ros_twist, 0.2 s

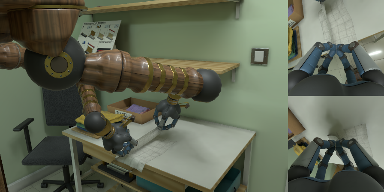R 817 -25 78, 9 43 -90, -95 -22 -20, 3, tips 0 -12 176, 9 0 175, 1 10 175, -11 -3 175. L 547 -19 78, 72 8 -69, 23 -96 13, 2, tips 0 12 176, 11 1 175, 2 -9 175, -10 3 175. Base. Camera -221 -721 617, 76 59 -28, 61 -79 -4

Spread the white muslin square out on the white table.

right_twist: {linear: {x: 0.004, y: -0.064, z: -0.050}, angular: {x: 0.13, y: -0.10, z: 0.03}}
right_gripper: {position: 0.000}
right_thumb: {thumb_x: 0.000, thumb_y: 0.000, thumb_z: 0.000}
right_index: {index_x: 0.000, index_y: 0.000, index_z: 0.000}
right_middle: {middle_x: 0.000, middle_y: 0.000, middle_z: 0.000}
right_ring: {ring_x: 0.000, ring_y: 0.000, ring_z: 0.000}
left_twist: {linear: {x: -0.003, y: -0.059, z: -0.049}, angular: {x: 0.23, y: -0.02, z: -0.07}}
left_gripper: {position: 0.000}
left_thumb: {thumb_x: 0.000, thumb_y: 0.000, thumb_z: 0.000}
left_index: {index_x: 0.000, index_y: 0.000, index_z: 0.000}
left_middle: {middle_x: 0.000, middle_y: 0.000, middle_z: 0.000}
left_ring: {ring_x: 0.000, ring_y: 0.000, ring_z: 0.000}
cmd_vel: {linear: {x: 0.000, y: 0.000}, angular: {z: 0.00}}
